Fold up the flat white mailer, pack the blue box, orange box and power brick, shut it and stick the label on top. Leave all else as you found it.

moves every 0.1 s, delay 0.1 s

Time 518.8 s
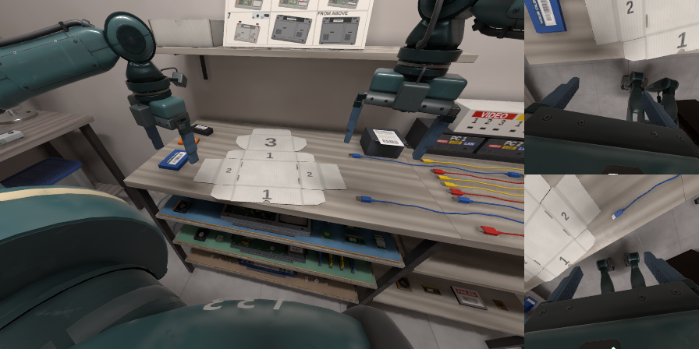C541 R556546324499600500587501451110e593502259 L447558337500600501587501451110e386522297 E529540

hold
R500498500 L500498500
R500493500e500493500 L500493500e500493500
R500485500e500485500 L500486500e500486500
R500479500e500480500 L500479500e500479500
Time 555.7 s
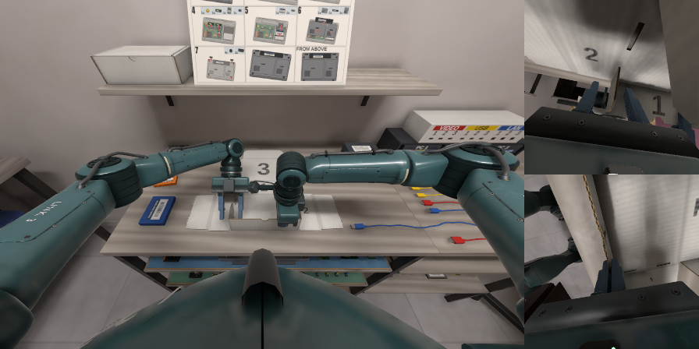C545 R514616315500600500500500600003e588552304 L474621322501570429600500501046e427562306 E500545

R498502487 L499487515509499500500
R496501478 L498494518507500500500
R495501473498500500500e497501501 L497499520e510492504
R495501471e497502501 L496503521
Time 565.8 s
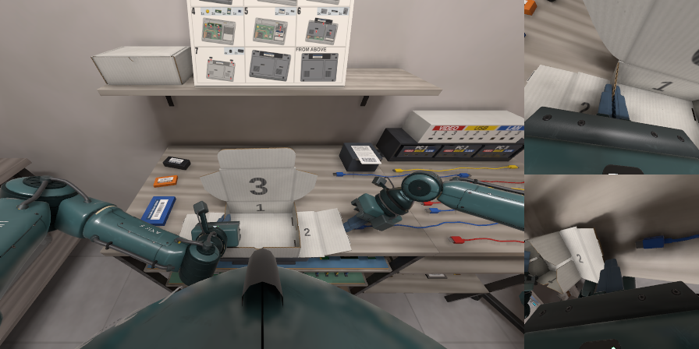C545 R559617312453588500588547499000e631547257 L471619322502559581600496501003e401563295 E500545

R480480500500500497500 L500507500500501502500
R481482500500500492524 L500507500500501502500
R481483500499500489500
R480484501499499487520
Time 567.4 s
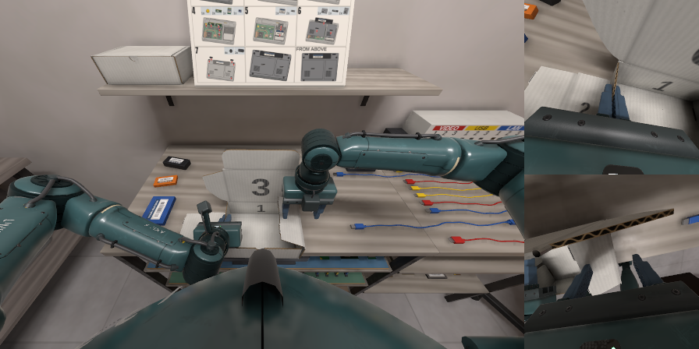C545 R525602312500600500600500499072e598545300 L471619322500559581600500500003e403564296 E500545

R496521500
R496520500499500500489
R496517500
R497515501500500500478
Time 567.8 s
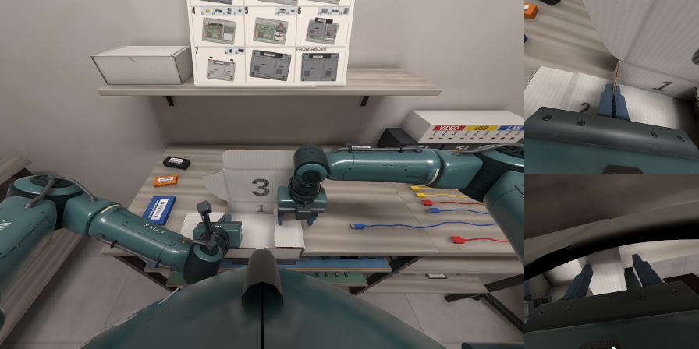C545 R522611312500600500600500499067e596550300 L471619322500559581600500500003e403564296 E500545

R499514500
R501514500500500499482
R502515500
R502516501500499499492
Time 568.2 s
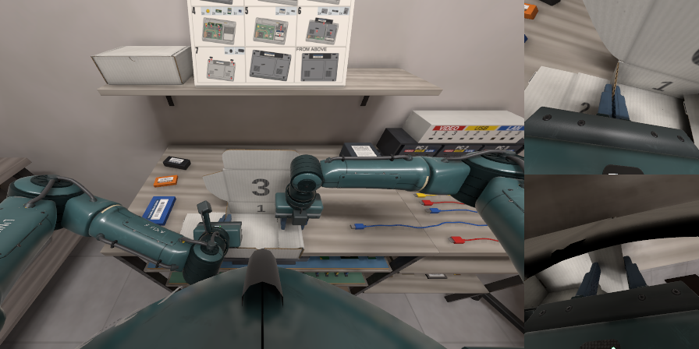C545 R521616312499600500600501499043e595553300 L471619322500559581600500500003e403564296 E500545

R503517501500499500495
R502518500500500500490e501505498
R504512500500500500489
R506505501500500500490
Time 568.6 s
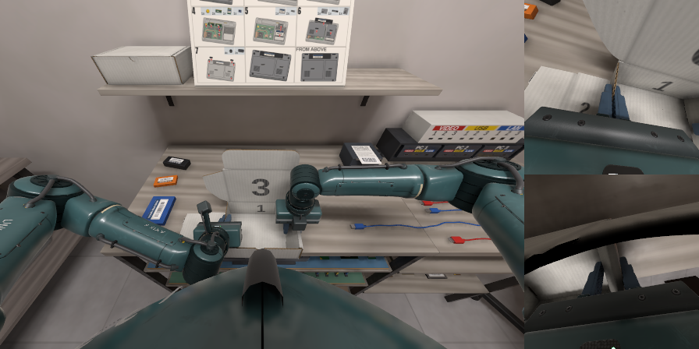C545 R522623312500600500600500499029e595556300 L471620322500559581600500500003e403564296 E500545

R508504501499500499490
R509503501499500498490
R508502501500500498490
R507501501500500497490
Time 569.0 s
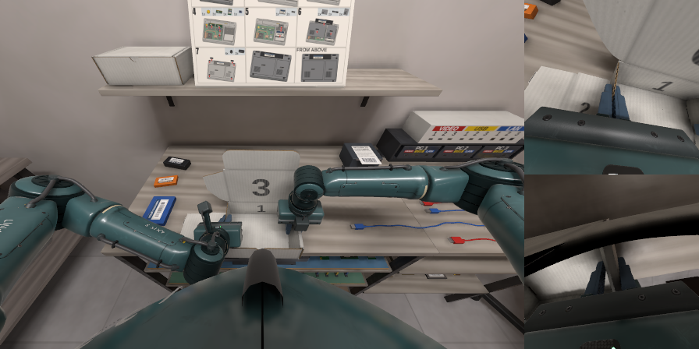C545 R523623312498600500600502500023e597556299 L472620322500560580600500500003e403564296 E500545

R505501501500500497490
R504501501500500497490
R504501501500500498491
R503502501500500498492
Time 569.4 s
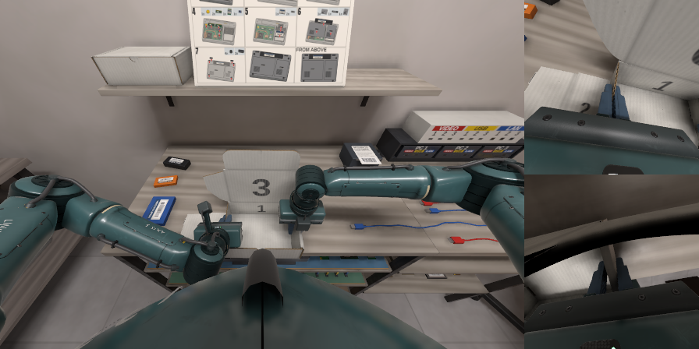C545 R524623312498600500600502500018e597556298 L472620322500559580600500500003e403564296 E500545

R503502501500500498492
R502502501500500498493
R502502501500500498493
hold
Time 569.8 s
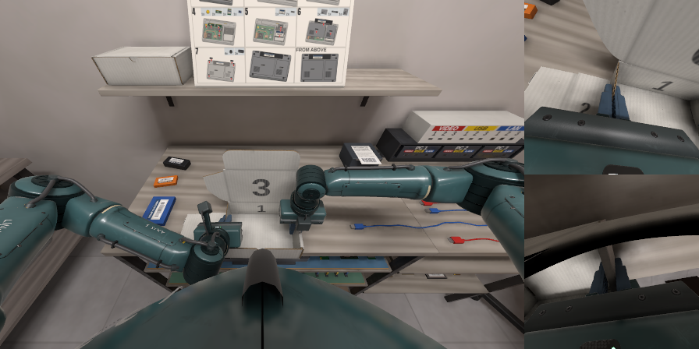C545 R524623312498600500600502499013e598556298 L471620322500559580600500500003e403564296 E500545

hold
R500502501500500499495
R500502501500500499495
R500502501500500499495
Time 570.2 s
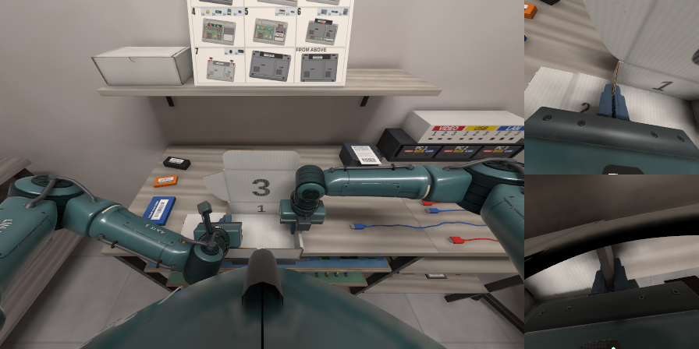C545 R524623312499600500600501499010e597556298 L471620322500559580600500500003e403564296 E500545

hold
R499504501
R499508501
R500512501
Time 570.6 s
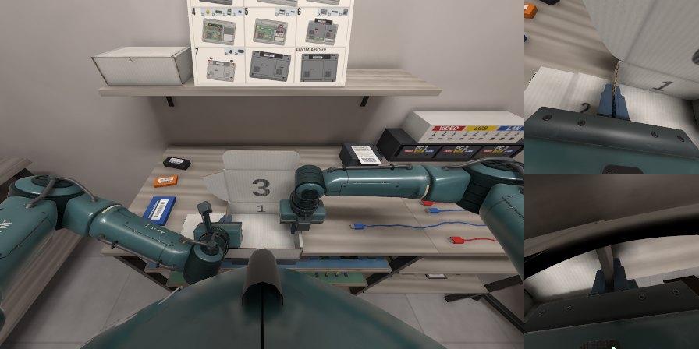C545 R524623312501600500600499499009e597556299 L471620322500559580600500500003e403564296 E500545

R500516501 L498507501
R500518501
R500519500499499501490
R500517500
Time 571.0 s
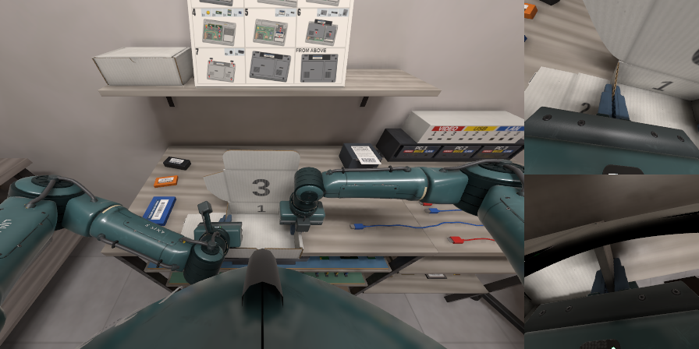C545 R524625313501600501600499499010e597557299 L471620323500559580600500500003e403564296 E500545

L498507501500500500521
R500509499
R500504499 L498506501
R499503499499500500500 L498497501495499501500
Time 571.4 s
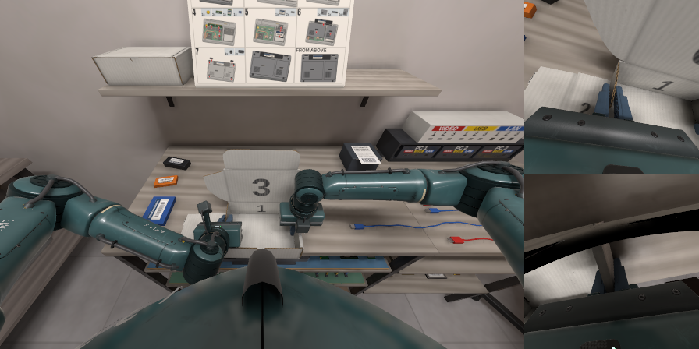C545 R525626313500600501600500499010e597557298 L471620323500560580600499500010e403564296 E500545

L498484500488500502477e494480504
L499473500484501501500e491470504
L498473498482501501500e489470501
L489481496481501501500e483474493
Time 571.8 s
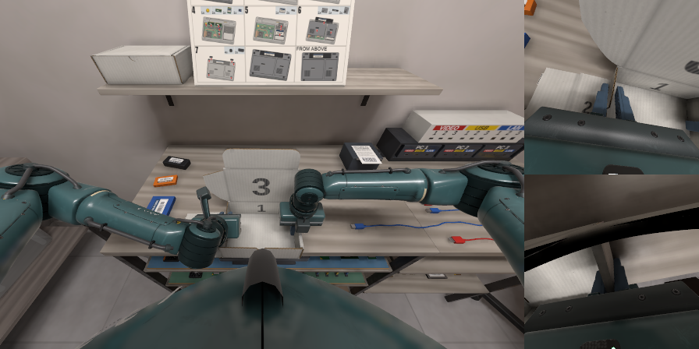C545 R524626313500600501600500499009e597557298 L471613322500572569600500500010e400556296 E500545

L477491494481500501500e474476485
L466500494481500501500
L462508493481500501500
L458515493481500500500
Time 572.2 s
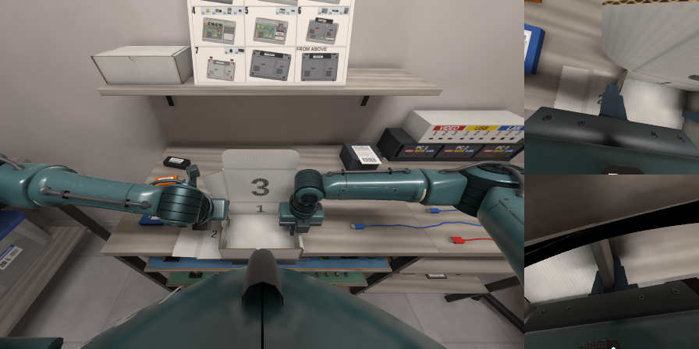C545 R524626312500600501600500500009e597557298 L463609319500589546600500499000e390546290 E500545

L453520493480500500500
L450523493480500500500
L451523493481500501500
L459522494484500501500e490497484
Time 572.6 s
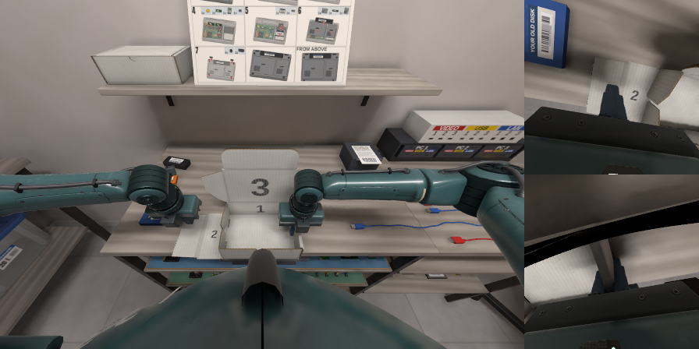C545 R524626312500600501600500500009e597557298 L445615316501598522600500499000e377544275 E500545

L470521496488500501500
L484520498493500500500
L494519499
L499513500
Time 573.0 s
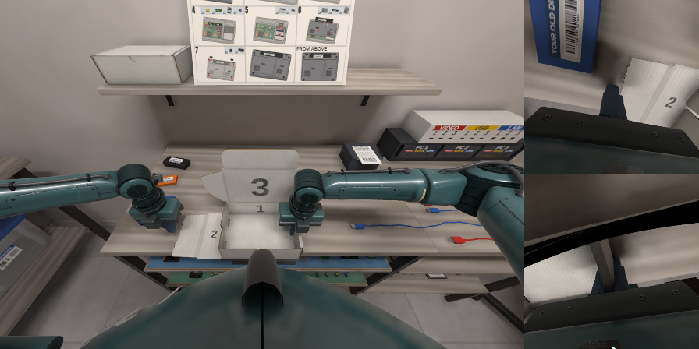C545 R524626312500600501600500500009e597557298 L429625314500600500600500500000e374544270 E500545

hold
L501504500
hold
hold
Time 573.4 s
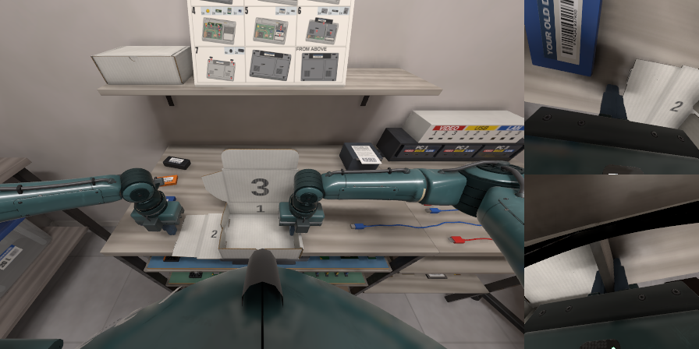C545 R524626313500600501600500500009e597557298 L429628314500600500600500500000e374545271 E500545

R502503500499500501500 L501503498
R502502500499500502500 L502501496
R502502500499500502500 L504500495
R501502500499501502500 L508500497
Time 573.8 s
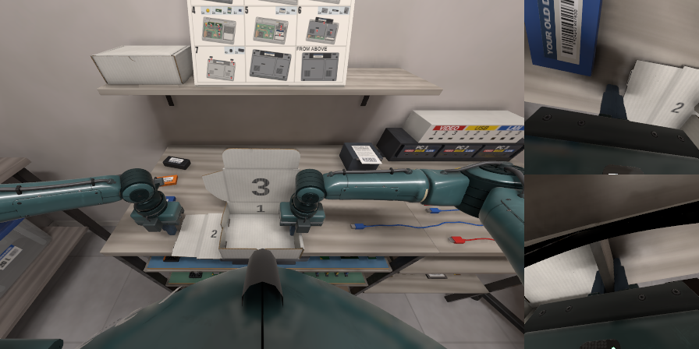C545 R524626312498600501600502500009e598557297 L429628313500600501600500500000e374545271 E500545

L509501500
L508501500
L506500500500500495500
L505500500499500487500
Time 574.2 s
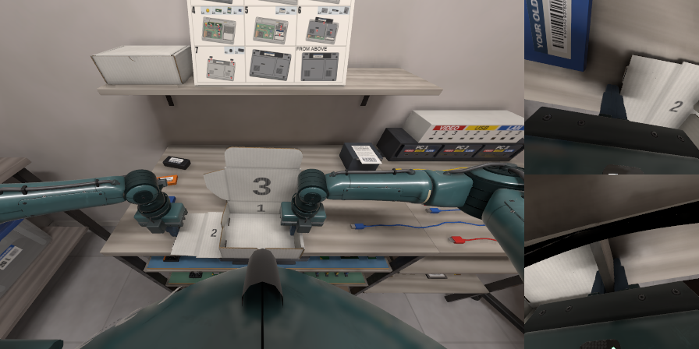C545 R524626312497600501600503500009e599557297 L431628312500600500600500500000e375545272 E500545

L502499500499500483500
L502499500500500482500
L502498500500500483500
L502498500500500483500
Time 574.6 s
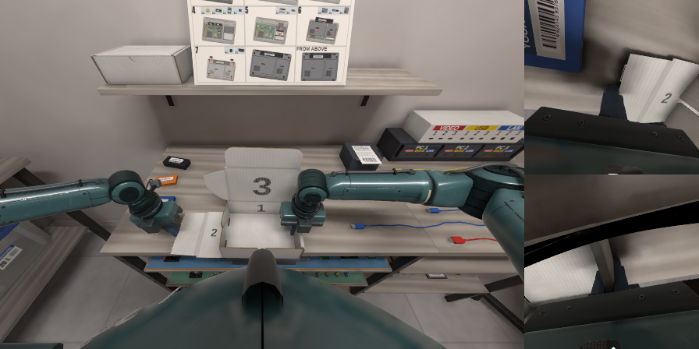C545 R524626312497600501600503500009e599557297 L433627312518598500598482500000e372545265 E500545

L502497500500500484500
L502495501500500486500
L503491501500500491500
L504486500500500496500
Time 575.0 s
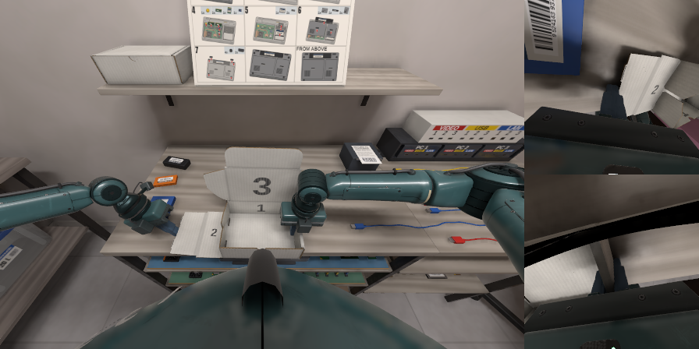C545 R524626312496600501600504500009e599557297 L433626312544590500590456500000e369546258 E500545

L507482500
L510480500
R501502499499500499500 L514479500
R500502499499500498500 L517479499500500501513
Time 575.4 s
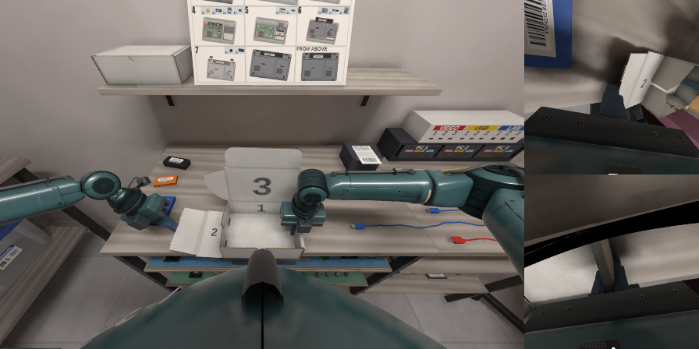C545 R525626312497600501600503499009e599557297 L436618313547588500588453500000e368544256 E500545

L518480499500500503500e503494510
R499502500499500499500 L517482500500500507526e505491516
L517483500500500511500e507492521
L517484499500500513522
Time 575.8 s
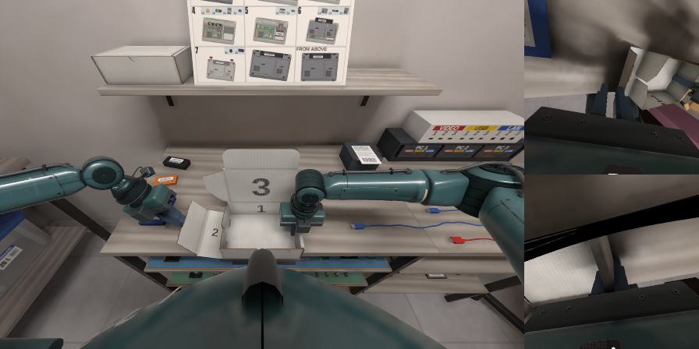C545 R525626312500600501600500500009e597557298 L443610313543590501590457500019e369542260 E500545

L519484499500500516500
L520484500500500518520
L522486500500500518500
L523489500501500517520
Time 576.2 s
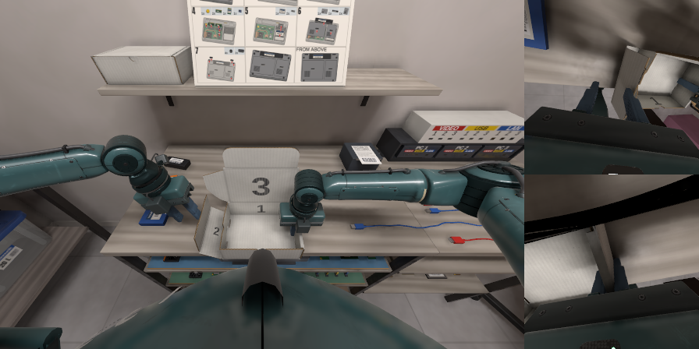C545 R525626312500600501600500500009e597557298 L451602312522597500597478500050e376538274 E500545

L524492500501500514500
L525494500500500510509
L524500500500500506500
L523508500
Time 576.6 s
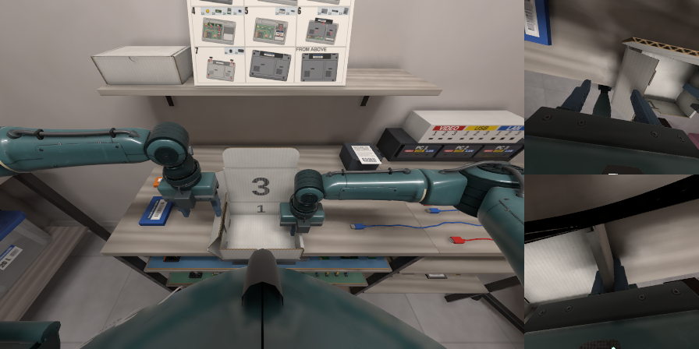C545 R525626312500600501600500500009e597557298 L461598312502600500600498501072e390534291 E500545

L519515500
L515519499
L510521500
L507521500
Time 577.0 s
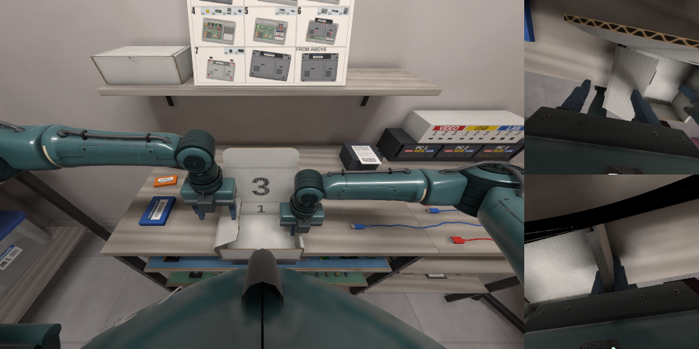C545 R525626312500600501600500500009e597557298 L470603312500600501600500501072e398537298 E500545

L505520500e506507504
L504519500499501500489
L504517500
L503516500500500500475
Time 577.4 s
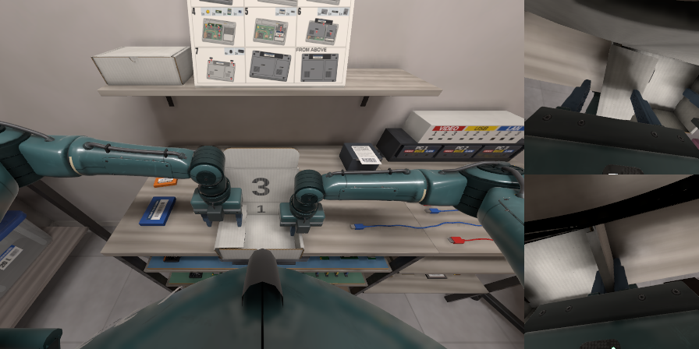C545 R525626312500600501600500500009e597557298 L473612313500600500600500500070e401541300 E500545

L500515500
L499514500500500501481
L498515500
L498516500499500500492
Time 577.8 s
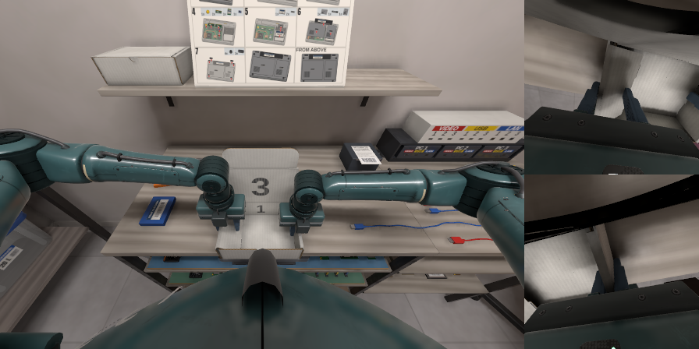C545 R524626312500600501600500500009e597557298 L474618312500600501600500500038e403544300 E500545

L497517500499500500496
L497517501500500500490
L496512501
L494504500500500500471
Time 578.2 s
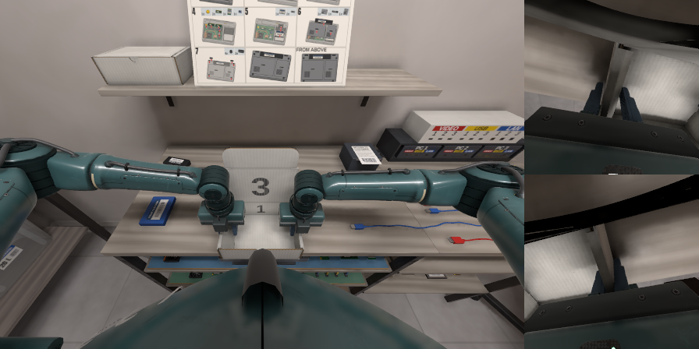C545 R524626312500600501600500500009e597557298 L473625312500600500600500500029e403548300 E500545

L492502500
L491501500
L493501500
L496500501
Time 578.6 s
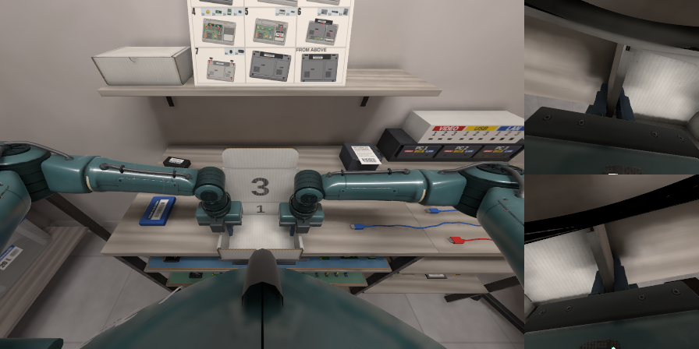C545 R524626312500600501600500500009e597557298 L471625312502600500600498500010e400548298 E500545

hold
hold
L498503500
L498507500
L498511500
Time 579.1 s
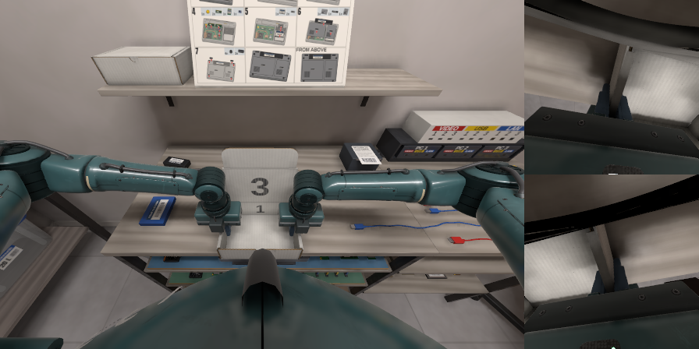C545 R524626312500600501600500500009e597557298 L470625312500600500600500500009e401548299 E500545

L498515500
L498518500e503505501
L498518500e502504501
L498516500e502507500
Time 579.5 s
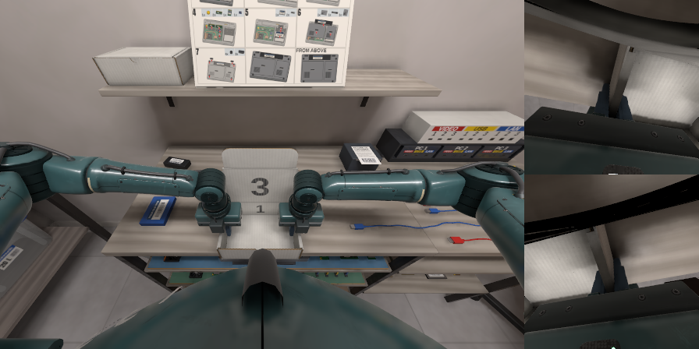C545 R524626313500600501600500500009e597557299 L471626313500600501600500500010e401548299 E500545

L498513499
L498508499
L498504499
L498503499
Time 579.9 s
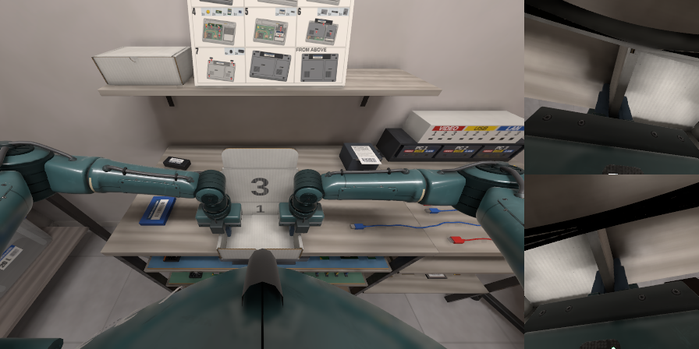C545 R524626313500600501600500500009e597557298 L470627313500600501600500500009e401548299 E500545

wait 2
R501502500 L499502500
R501501502 L500502502
R501501512 L502502512
R503501524 L503502523
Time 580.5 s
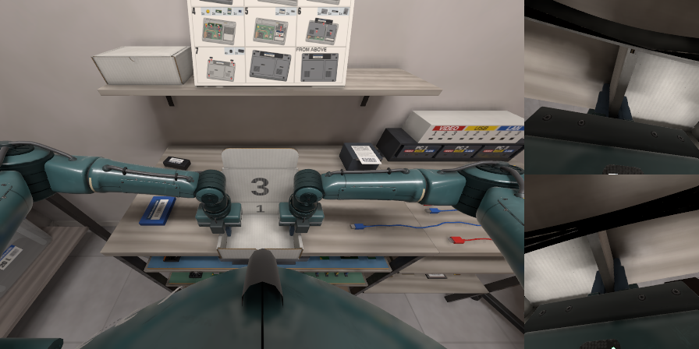C545 R524626313500600501600500500009e597557298 L471627313500600501600500500009e401548299 E500545

R503501534e493494506 L504502533
R504501539 L504502538
R504501541 L505502540
R504501541500500500500 L505502540
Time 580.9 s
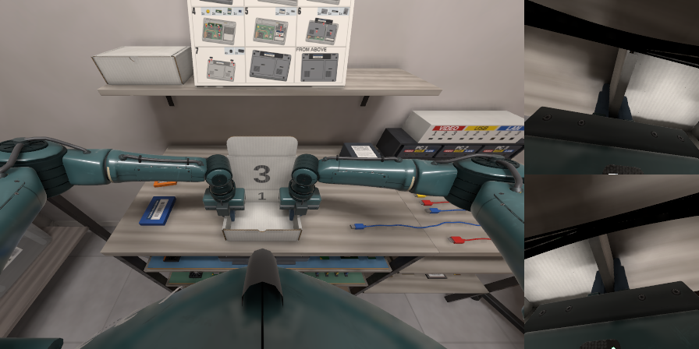C545 R525626325500600500600500500009e594555300 L472627326500600501600500500009e405548301 E500545

R503501536 L504502535e517500508
R503501529 L504502528e514499506
R502501517 L503502516
R500501506500501500514 L501502506499500500514
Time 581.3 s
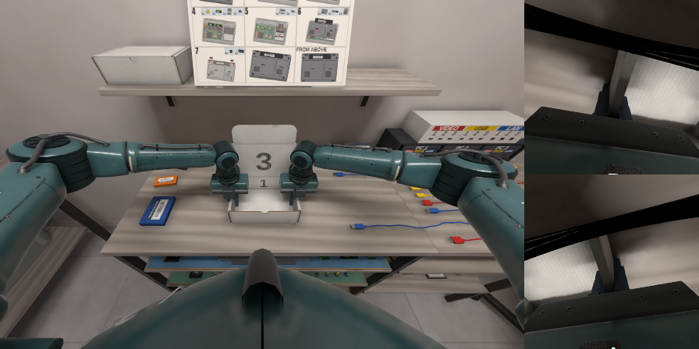C545 R527626341500600500600500501009e590555303 L473627342500600501600500500009e412549305 E500545

hold
hold
hold
hold
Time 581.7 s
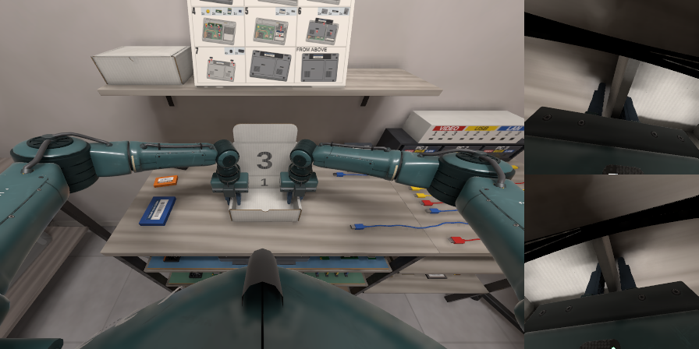C545 R527626342500600500600500500023e589555303 L473627342500600500600500500023e413549305 E500545

hold
R500480500 L501479500
R500460499 L501457500
R500450498e506475502 L499446500
R502453497e506475501 L496451499500500500540e492474498
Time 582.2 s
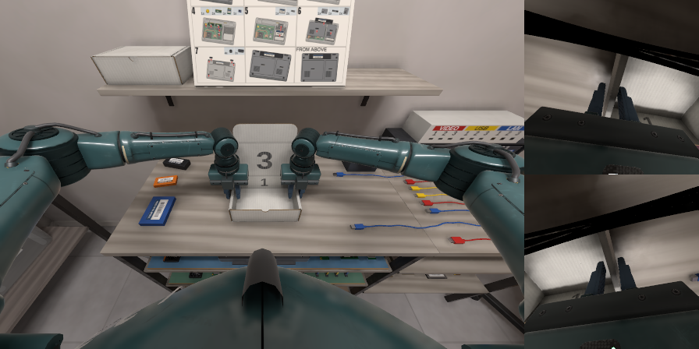C545 R526615341500600500600500500023e590552303 L473615342500600500600500500023e412545305 E500545

R510459497 L483467498500500500540e483480493
R520465495 L467484496500500500540
R530470492 L456496494500500500540
R537474490 L451502493500500500540
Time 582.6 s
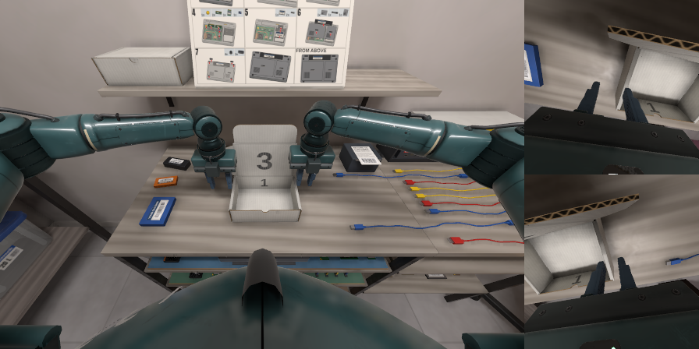C545 R533598339500600501600500500023e596542301 L463604340500600500600500500047e404537301 E500545

R540476490 L449506493500500500540
R540477491e516494487 L449508494500500501540e469500473
R540476491e527491475 L449510495499500501535e471501473
R538478490e524488475 L450511495e474503473
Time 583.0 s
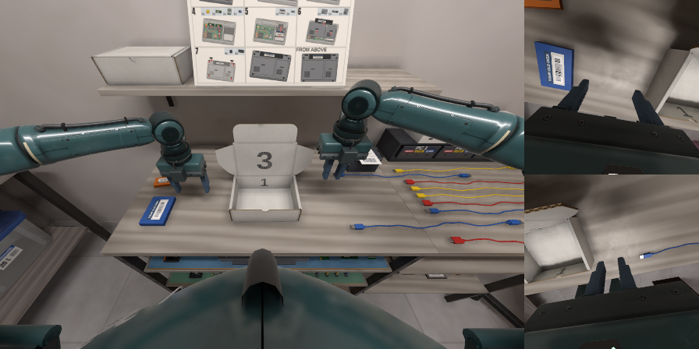C545 R550587335500600500600500500023e609538292 L441606337500600501600500500083e388537289 E500545

R524486494e515494484 L450512495500499500500e476503473
Re504501496 L450512496
L450513496
L454513495
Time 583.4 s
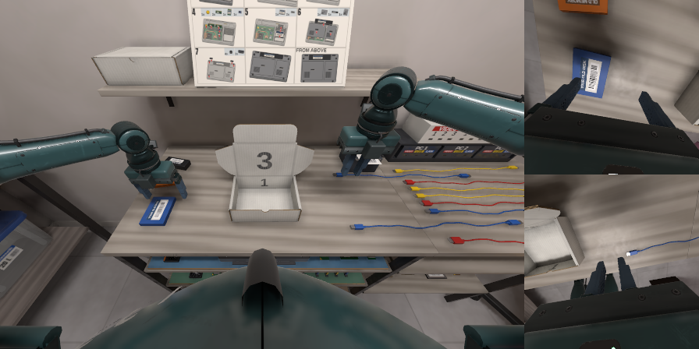C545 R558583333500600500600500500023e616536285 L419612335500600500600500501105e378539277 E500545

L471508497
R500500500 L490502499
hold
hold
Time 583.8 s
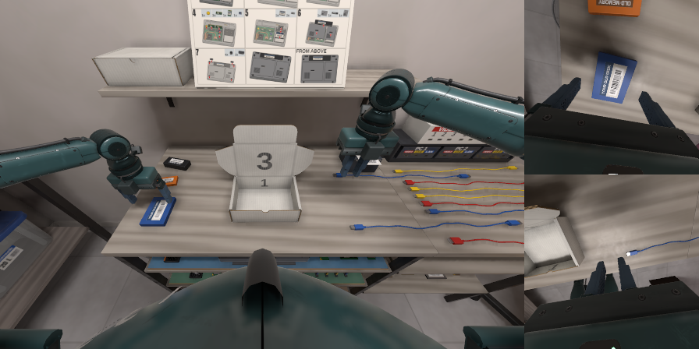C545 R558583333500600500600500500023e615536285 L409614333500600500600500501105e374540270 E500545

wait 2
L501500500
hold
L501500501
hold
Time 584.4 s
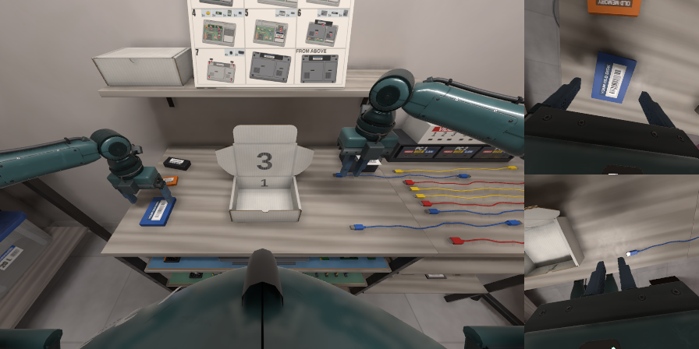C545 R558583333500600500600500500023e615536285 L409614333500600500600500501105e374540271 E500545

hold
hold
L500516498
L501531497
R500500500 L501533497
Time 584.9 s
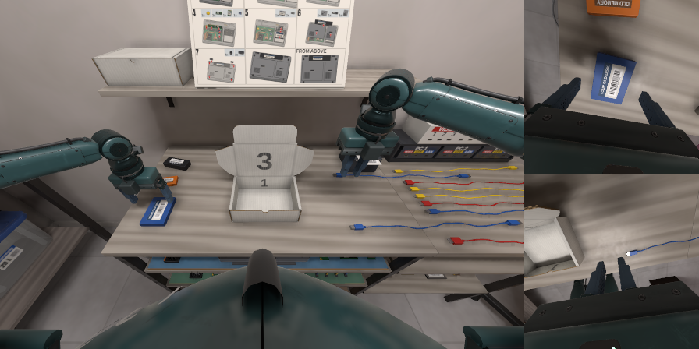C545 R558583333500600500600500500023e615536285 L409617333500600500600500501105e374541271 E500545

L501525499500500500495
L500515500
L500506500500500500495
L500502500
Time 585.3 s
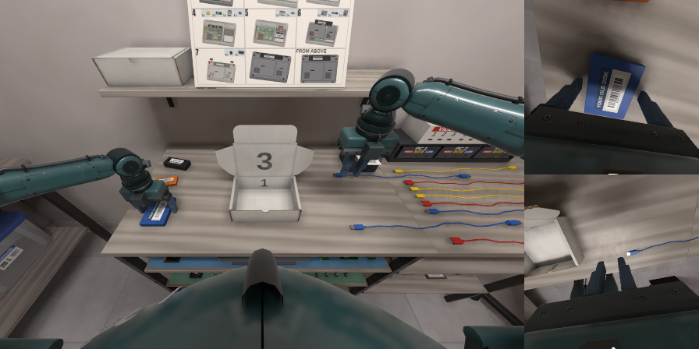C545 R558583333500600500600500500023e615536285 L410628333500600500600500501100e376545273 E500545

L500501500500500500495
L500500500
L500500500500500500495
hold
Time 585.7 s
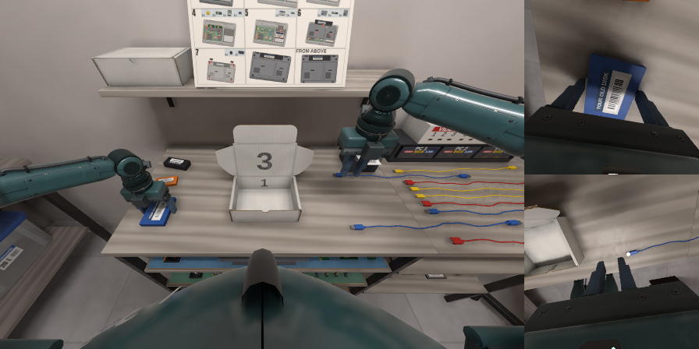C545 R558583333500600500600500500023e615536285 L410628333500600500600500501090e376545273 E500545

L500500500500500500495
hold
L500500500500500500495
hold
